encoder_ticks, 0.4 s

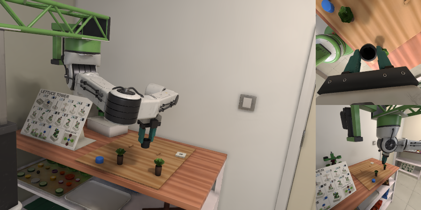R joints 125 85 -96 129 -90 83 -56, 493 -238 175, 9 14 -99, 86 -50 0, 44. Torso joints 498. Base. Camera -458 -707 570, 89 40 -21, 43 -90 10
3474,3009,955,3520,1022,2995,1413,44,498,0,0,2048

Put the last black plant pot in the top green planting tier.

3285,3057,1043,3567,1090,3002,1647,42,498,0,0,2048
